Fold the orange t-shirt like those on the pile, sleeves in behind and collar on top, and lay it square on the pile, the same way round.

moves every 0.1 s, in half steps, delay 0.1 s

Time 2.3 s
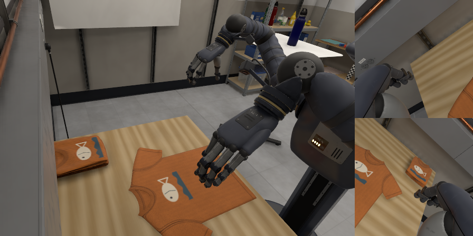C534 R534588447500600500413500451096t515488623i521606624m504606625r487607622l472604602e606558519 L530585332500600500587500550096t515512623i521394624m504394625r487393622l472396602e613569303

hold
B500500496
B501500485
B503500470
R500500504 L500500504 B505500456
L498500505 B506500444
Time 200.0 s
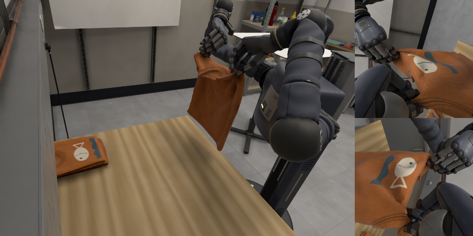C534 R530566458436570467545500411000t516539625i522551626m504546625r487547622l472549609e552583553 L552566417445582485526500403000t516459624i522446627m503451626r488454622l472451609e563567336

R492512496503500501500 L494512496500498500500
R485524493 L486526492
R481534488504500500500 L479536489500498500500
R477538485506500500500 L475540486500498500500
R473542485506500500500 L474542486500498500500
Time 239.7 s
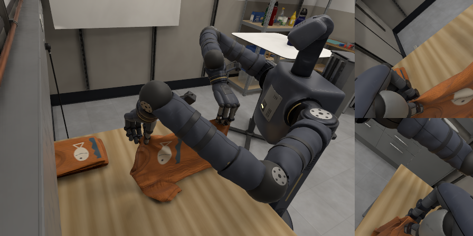C534 R553615417504600492545492411000t515537625i521551626m505553626r487547621l472549609e542566520 L484614382502600497545496411000t515459625i521446627m503450627r487453622l472451609e557599335

R474554550492500496500 L475552548496500500500
R474552550492500495500 L476552550
R476550550492500495500e506556555 L476552550497500499500
R478548544492500495500e509546546 L478548544497498499500
R486530526 L486530526
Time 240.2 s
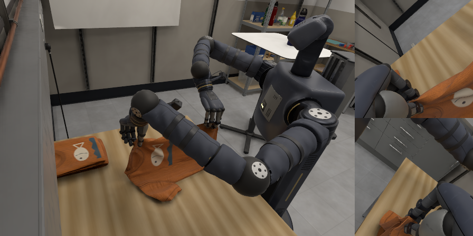C534 R546629430508599485545484412000t515537625i521551626m505553626r487547621l472549609e542581535 L478628395504600494545493411000t515459625i521446627m503450627r487453622l472451609e551603343

R495512510 L495510508498500501500
hold
hold
R500498500
hold
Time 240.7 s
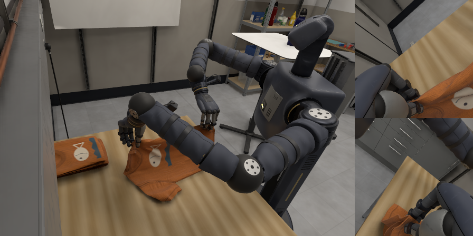C534 R545633433509598483544481412000t515537625i521551626m505553626r487547621l472549609e543584538 L476632398504600492545491411000t515459625i521446627m503450627r487453622l472451609e549605346

hold
R500498500 L500498500
R500498500498500501500
R500498500
hold
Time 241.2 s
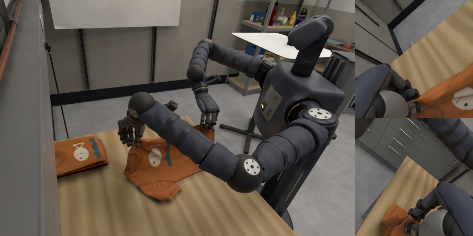C534 R544632434509598483545481413000t515537625i521551626m505553626r487547621l472549609e543584539 L476632398504600492545491411000t515459625i521446627m503450627r487453622l472451609e549604346

hold
R495506510499500498500 L495506510499500498500
R491514521497500499500 L491514521
R485522529495500498500 L487520528497500499500
R484524532494500496500 L484524532
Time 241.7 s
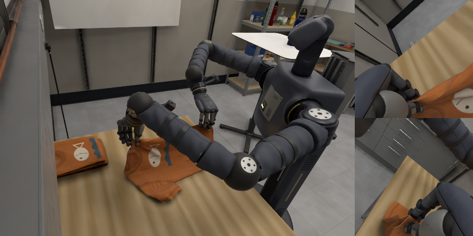C534 R543634436509598481544479413000t515537625i521551626m505553626r487547621l472549609e544586541 L474634401504600492545491411000t515459625i521446627m503450627r487453622l472451609e548605347

R483526534494500496500 L483526534497500499500
R482528537492500496500 L481530535
R481532539492500496500 L480530537497500499500
R479534540492500496500e516528526 L481532539
R478536538494500496500e519528527 L482534539496500500500
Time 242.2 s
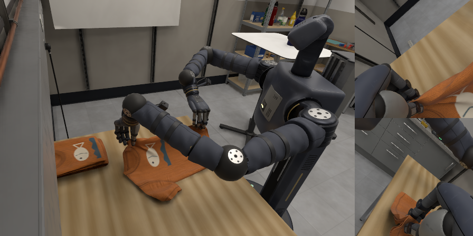C534 R538642446513596475544472415000t515537625i521551626m505553626r487547621l472549609e548596549 L469642410506599490545488411000t515459625i521446627m503450627r487453622l472451609e544607356

R480534537495500498500e517530523 L482536537
R482536537495500498500e516528520 L481534535497500499500
R484536536495500498500 L483538534497500497500
R483532530495500498500 L482530532496500500500
R487530528495500498500 L487530528
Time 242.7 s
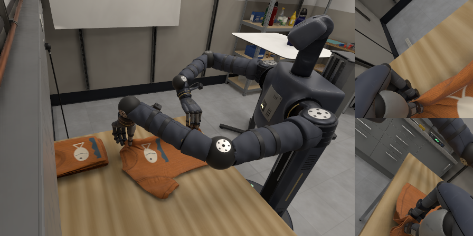C534 R533651455515594470543466416000t515537625i521551626m505553626r487547621l472549609e552604555 L465651420508599487545485412000t515459625i521446627m503450627r487453622l472451609e539609367

R488526524495500498500 L489526523498500501500
R490520519497500497500 L490520519497500499500
R493512511 L493510511
L498502505
hold
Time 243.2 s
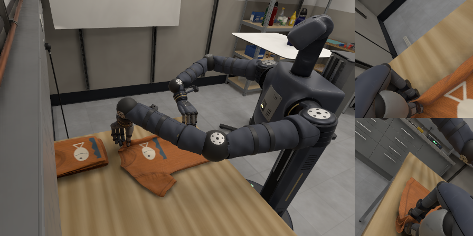C534 R531657460517593467542462417000t515538625i521551626m505553626r487547621l472549609e555609557 L462656425508598484545482412000t515459625i521446627m503450627r487453622l472451609e537610376

hold
hold
hold
R502502499
hold
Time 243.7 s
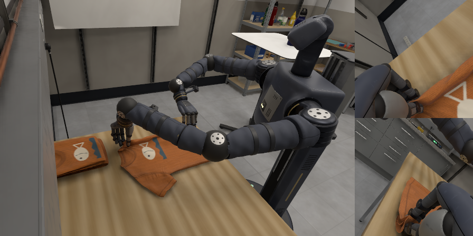C534 R531657460517593467542463417000t515538625i521551626m505553626r487547621l472549609e555609557 L462656425508598484545483412000t515459625i521446627m503450627r487453622l472451609e537610376

hold
hold
R499498503503500501500t506541477i497477488m499488494r500503501l499503501 L499500503t505459476i498524488m502512493r500497500l499498501
R498498505506500504500t503518492i499497498m499504499r499513502l497512502 L498500505503500501500t502484492i500502498m500494498r499488501l497488502
R496498508506500504500t500487500i500521501m499523501r499529501l498525502 L496498508505500502500t500518500i500482500m501473502r498472501l498475502
R496498508508500504500t500473500i499526500m501528500r500527500l500526500 L496498508t499531500i499477500m502471500r500471500l502470499
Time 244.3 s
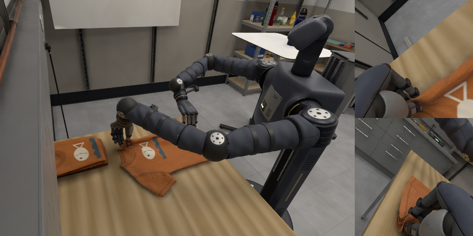C534 R531657461516594469543466416001t515539624i521554626m503556626r486555623l470557611e555608557 L462656425507599486545484412000t516457624i522442627m502446626r487445622l470443611e537610376

R496498506508500504500t500468501i499524499m501522499r501516499l502521498 L496498508503500501500t499536500i499477498m502477499r501483499
R498498505508500504500t500482499i500514498r501510499 L496498508503500501500t499518499i500487498r502490499l502490498
R498500507508500504500t500495499i500506499m500503499l502506499 L498500505503500503500t500505499i500495499l501496499
R498500507508500505500t500501500 L498500507503500503500t500499500i500499500m500499500
R498498505508500504500e498482501 L496500506503500501500
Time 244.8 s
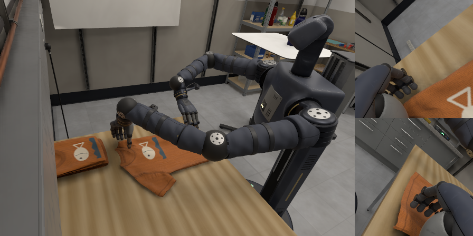C534 R530657463512596476544473414055t515511624i521581625m504582625r487581622l472583610e554605557 L461656427506599489545487412056t515489624i521418625m504418625r488419622l473417609e537610377

R496498506508500504500 L496498508504500500500i500501500
R496498506508500504500 L496498508
R498498505506500504500 L498500505503500503500
R498498505506500504500 L496500506503500503500
R496500508508500504500 L496500506
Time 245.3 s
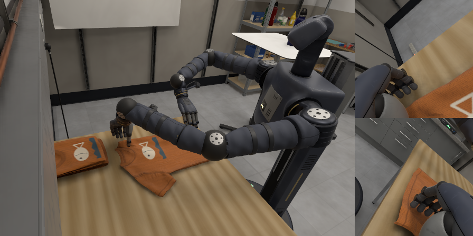C534 R529656465509598482544480413055t515512624i521582625m504582625r487582622l473584610e554602557 L460656429504600492545491411055t515488624i521419625m504418626r488419622l473416609e537611378

R496498508508500504500 L496498508503500501500
R498498507508500504500 L496498508505500502500
R498500505508500505500 L498500507
R498500505508500504500 L498500507503500501500
hold
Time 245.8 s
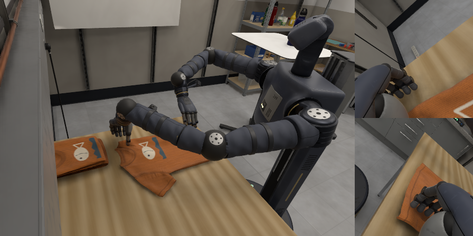C534 R528656467505599490545488411055t515512624i521582625m504582625r487582622l473584610e553599557 L459656431503600495545494411055t515488624i521419625m504418626r488419622l473416609e537612378

hold
hold
hold
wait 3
R502488499501500502500 L499488498
R501476497 L501478497501500502500
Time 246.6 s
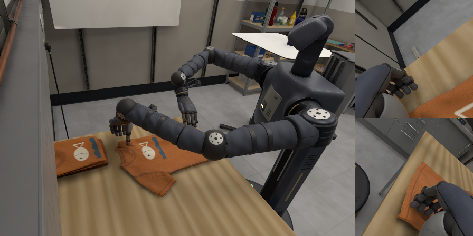C534 R528656467505599491545489411055t515512624i521582625m504582625r487582622l473584610e553598557 L459656432503600495545494411055t515488624i521419625m504418626r488419622l473416609e537612379

R502470495503500501500 L503468497
R504468492e496476495 L504468494e501480485
R507466489503500501500 L504466488502500499500
R508466486503500501500 L509466484
R511466479503498501500 L512466481503500501500
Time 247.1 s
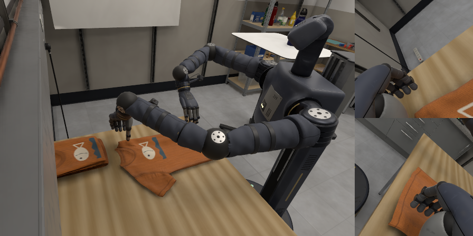C534 R529648465504600492545492411055t515512624i521582625m504582625r487582622l473584610e553593556 L459648430502600496545496411055t515488624i521419625m504418626r488419622l473416609e537608376

R514468474503500501500 L514466474
R518470468503500503500 L518470468
R520474463503500503500 L520474463502500499500
R524478455503500501500e482476468 L523478457
R526480450503500501500e480474463 L524480450503500501500
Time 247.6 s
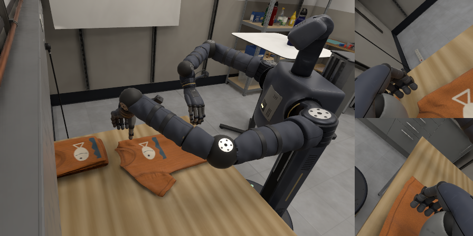C534 R533640457502600495545495411055t515512624i521582625m504582625r487582622l473584610e550589552 L464640422501600498546497411055t515488624i521419625m504418626r488419622l473416609e539606366

R529484446503500501500e481474460 L528484445
R530488444503500501500 L531490441
R531492441503500501500 L531494441502500499500
R531494439503500501500 L530494442
R531500441503500501500 L531498441
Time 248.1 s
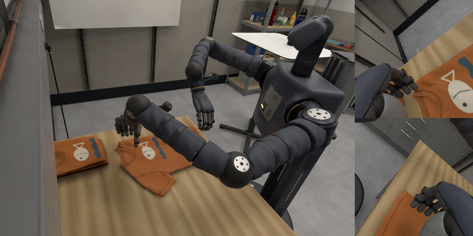C534 R541637441501600499546498411055t515512624i521582625m504582625r487582622l473584610e543582538 L472636405500600499546499411055t515488624i521419625m504418626r488419622l473416609e548608349

R530500444e484482451 L530500444
R528502449501500502500e487482454 L528502449502500499500
R523502457e490484457 L523502457
R514502474e495492474 L514504474
R504500492500500500500e498498488
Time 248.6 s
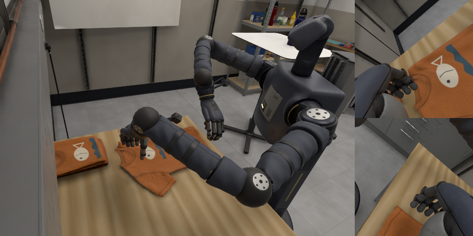C534 R547637429500600500546500411055t515512624i521582625m504582625r487582622l473584610e540578528 L478637394500600500546500411055t515488624i521419625m504418626r488419622l473416609e555610340

R501500502
hold
R500502500
R498506501 L498504501
R497510503 L497510503
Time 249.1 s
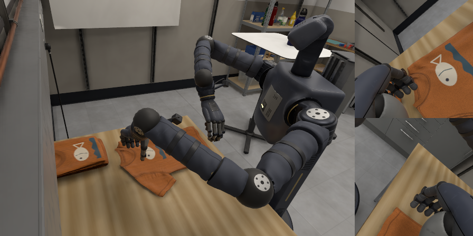C534 R547637428500600500546500411055t515512624i521582625m504582625r487582622l473584610e540578526 L478637393500600500546500411055t515488624i521419625m504418626r488419622l473416609e555610339

R496516506 L498516505
R496520506 L498520505
R495524504 L497526503
R497528503 L495530504
R497534503 L495534504
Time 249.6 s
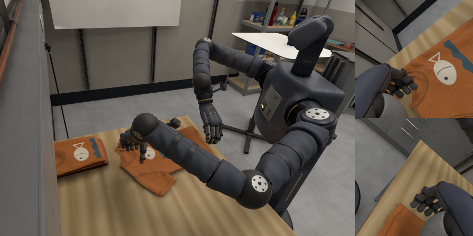C534 R546642429500600500546500411055t515512624i521582625m504582625r487582622l473584610e539581527 L477642394500600500546500411055t515488624i521419625m504418626r488419622l473416609e555612340

R498538505 L498536505e506508498
R498540505 L500540504
R497540503e497514499 L499540503
R498542501 L498542501
R500540500 L500540500
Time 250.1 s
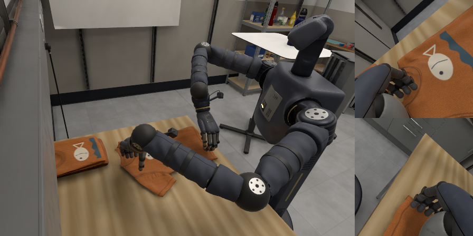C534 R545653430500600500546500411055t515512624i521582625m504582625r487582622l473584610e539586527 L477652395500600500546500411055t515488624i521419625m504418626r488419622l473416609e556615340

R500536500 L500536500
R500528500 L501530502
R500516500 L501518502
hold
R501504502
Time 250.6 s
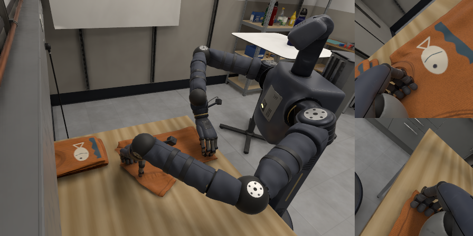C534 R545660430500600500546500411055t515512624i521582625m504582625r487582622l473584610e538590526 L477660396500600500546500411054t515488624i521419625m504418625r488419622l473416609e556619341

Rm500500501
hold
Ri501499500
Rt500505500i500495500m500495500r500495500l500497500 Lt500495500i500505500m500505500r500505500l500505500
R499504503 L499502503
R498504505t500505500i500495500m500495500r500495500l500497500 L497502503t500495500i500505500m500505500r500505500l500505500
R496504508t500504500i500495500m500495500r500494500l500497500 L496502506t500496500i500505500m500505500r500505500l500505500
R496504508t500504500i500495500m500495500r500494500 Lt500496500i500505500m500505500r500506500l500505500
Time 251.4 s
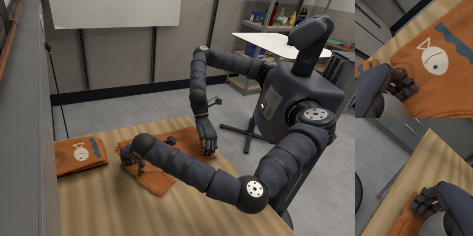C534 R545660431500600500546500411046t515516624i521577625m504577625r487576622l473581610e538590527 L476660396500600500546500411045t515484624i521424625m504423625r488424622l473422609e556619341

R496504506t500504500i500495500m500495500r500494500l500497500 L497502503t500496500i500505500m500505500r500506500l500505500
R498504505t500504500i500495500m500495500r500494500l500497500 L497502503t500496500i500505500m500505500r500506500l500505500
R496504506t500504500i500495500m500495500r500494500 L496502506t500496500i500505500m500505500r500506500l500505500
R496506508t500504500i500495500m500495500r500494500l500497500 Lt500496500i500505500m500505500r500506500l500505500
Rt500504500i500495500m500495500r500494500l500497500 L497502503t500495500i500505500m500505500r500506500l500505500
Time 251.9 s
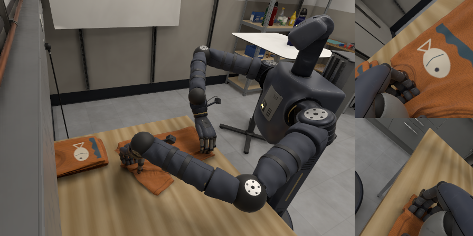C534 R544660432500600500546500411033t515521624i521570625m504569625r487566622l473576610e538591528 L476660398500600500546500411032t515479624i521431625m504431625r488434622l473430609e555619342

R498504505t500504500i500495500m500495500r500494500l500497500 L497502503t500495500i500505500m500505500r500506500l500505500
R496504508t500504500i500495500m500495500r500494500l500496500 L496502506t500495500i500505500m500505500r500506500l500505500
R496506508t500505500i500495500m500495500r500494500l500496500 Lt500495500i500505500m500505500r500506499l500505500
R496506506t500505500i500495500m500495500r500494499l500496500 L498502505t500495500i500505500m500505500r500506499l500505500
R496506506t500505500i500495500m500495500r500494499l500495500 L498502505t500494500i500505500m500505500r500506500l500505500
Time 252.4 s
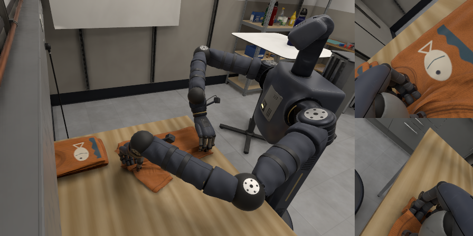C534 R544660433500600500546500411020t515527624i521563625m504562625r487557622l472570610e539591529 L475660399500600500546500411018t515472625i521439626m504439625r488443622l472438609e555619343

R496506506t500505500i500495500m500495500r500494500l500495500 L495502504t500494500i500506500m500505500l500505500
R496506508t500505500i500495500m500495500r500495500l500494499 L495502504t500494500i500506500m500505500r500505500l500505500
Rt500505500i500495500m500495500r500495500l500494499 L498502505t499494500i500506500m500505500r500506500l500505500
R498506505t500505500i500495500m500495500r500496500l501494500 L497502503t499493499i500507499m500505500l500505500
Rt500506500i500494500m500495500l501495500 Lt500492500i500507499m500505500l500506500
